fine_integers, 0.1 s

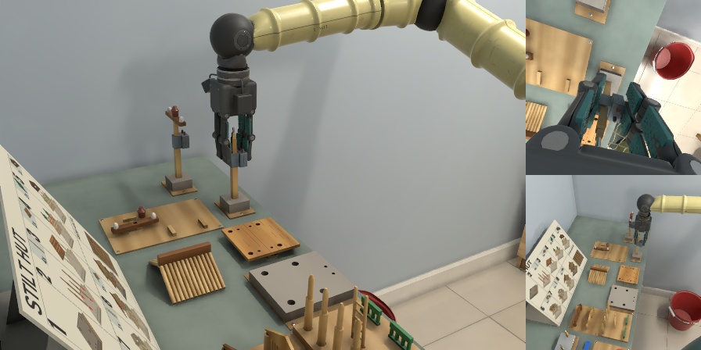R 764 -260 125, 0 0 -100, -69 -72 0, 32. Camera 436 654 519, 25 -87 -42, -96 -29 2
76436,-25994,12465,29148,-11699,-50,3182

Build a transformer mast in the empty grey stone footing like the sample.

76448,-26021,12410,29143,-11701,-54,5301
